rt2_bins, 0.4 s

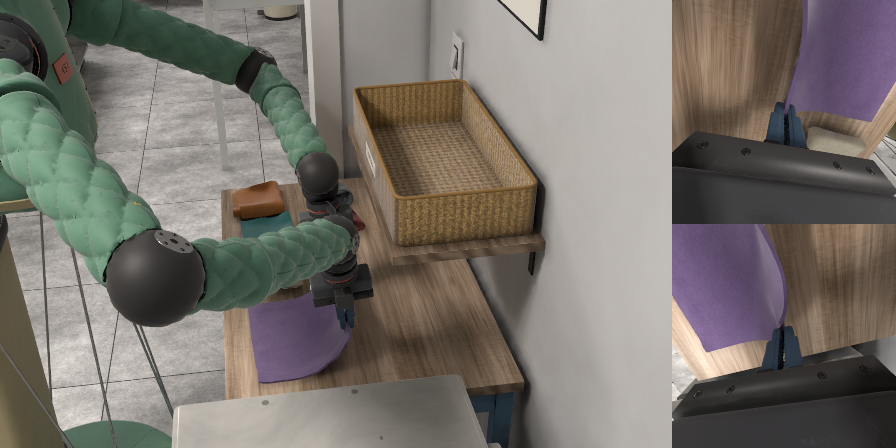R 640 -294 888, 10 14 -98, 99 1 10, 4. L 639 -83 883, 10 -11 -99, -99 -1 -10, 3. Base. Camera 495 -1550 1871, 9 85 -52, 99 -12 -3

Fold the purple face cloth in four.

0 122 128 127 127 126 128 255 121 128 128 129 126 128 243 128 128 128
